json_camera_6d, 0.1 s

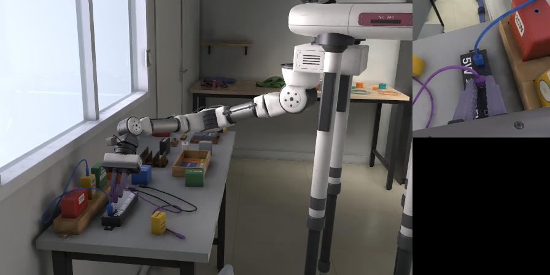R -272 167 1261, -10 88 -46, -99 -5 13, 15. Base. Camera 1400, 1 -96 -27
{"arm": {"position": [-0.272, 0.167, 1.261], "rotation": [-0.092, -0.465, -0.880, -0.991, -0.048, 0.128], "gripper": 0.015}, "base": [0.000, 0.000, 0.000]}

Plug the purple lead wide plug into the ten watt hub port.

{"arm": {"position": [-0.272, 0.169, 1.262], "rotation": [-0.092, -0.466, -0.880, -0.991, -0.048, 0.129], "gripper": 0.000}, "base": [0.000, 0.000, 0.000]}
